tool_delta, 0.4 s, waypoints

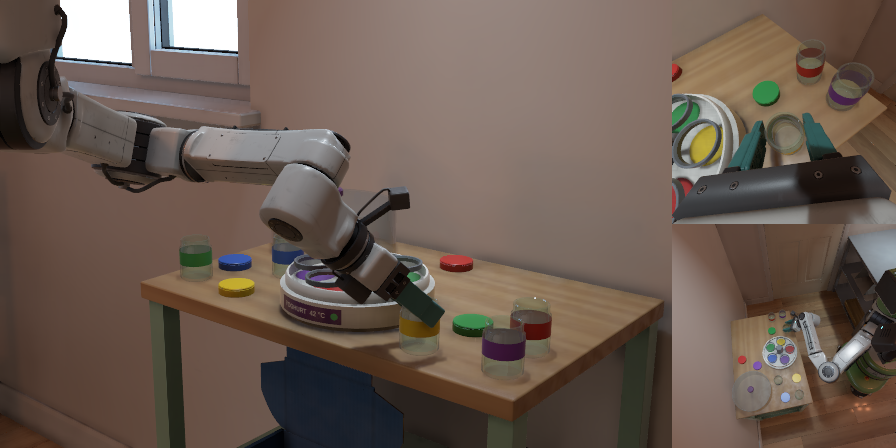R 109 410 1137, 69 67 28, 38 0 -92, 51. Camera 469, 0 25 97, 100 0 0

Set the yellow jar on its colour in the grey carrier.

R510501491501500499489
